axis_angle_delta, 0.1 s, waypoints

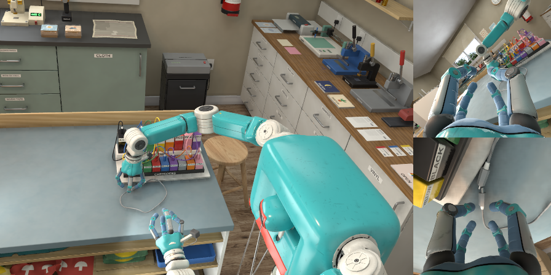R 487 -468 37, 9 2 -100, 16 99 3, 38, tips 0 -26 123, 26 0 123, 0 26 123, -26 0 123. L 415 -152 184, 8 -96 25, -100 -8 0, 31, tips 0 22 123, 22 0 123, 0 -22 123, -22 0 123. Base. Camera 623 744 1123, -27 -78 -56, -96 24 12

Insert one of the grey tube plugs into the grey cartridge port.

right position: -0.1 0.0 -2.5; rotation: 0.23 -0.79 -0.56 0.3; gripper: 3.8; thumb: 0.0 0.0 0.0; index: 0.0 0.0 0.0; middle: 0.0 0.0 0.0; ring: -0.1 0.0 0.0
left position: 0.1 0.0 0.0; rotation: 0.05 -0.41 0.91 0.5; thumb: 0.0 0.0 0.0; index: 0.0 0.0 0.0; middle: 0.0 0.0 0.0; ring: 0.0 0.0 0.0
base: 0.0 0.0 0.0
